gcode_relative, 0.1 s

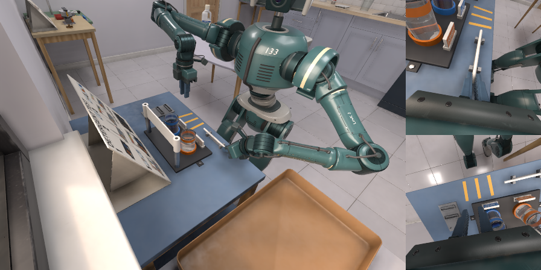R 336 -174 146, 0 0 -100, 9 100 0, 22. L 333 97 16, -7 -71 -71, -100 9 0, 7. Base. Camera 818 429 599, -53 -52 -67, -74 67 7

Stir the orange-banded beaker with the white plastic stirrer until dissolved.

T2 G91 G1 X0.0 Y0.0 Z0.0 A0.0 B0.0 C0.0 S0.0
